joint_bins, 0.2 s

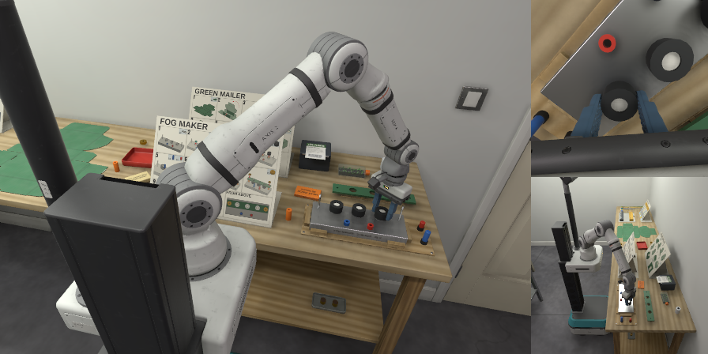R joints 52 48 92 0 39 166, 421 -464 61, 0 0 -100, 63 78 0, 41. Torso joints 588. Base. Camera -433 -248 734, 81 15 -57, 20 -98 3

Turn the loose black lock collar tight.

128 128 128 128 128 131 72 128 128 128 128
